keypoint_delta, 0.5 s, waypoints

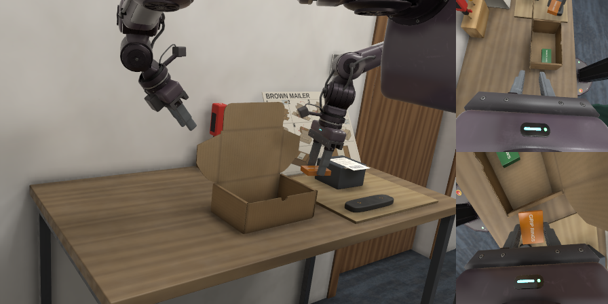R 281 361 1198, -15 99 0, -30 -4 95, 46. L -76 239 1064, 54 76 36, 56 -1 -83, 30. Base. Camera 487, 3 27 96, 100 -10 0

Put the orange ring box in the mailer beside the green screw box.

R416506448512500505488501471 L499500499 B500500500
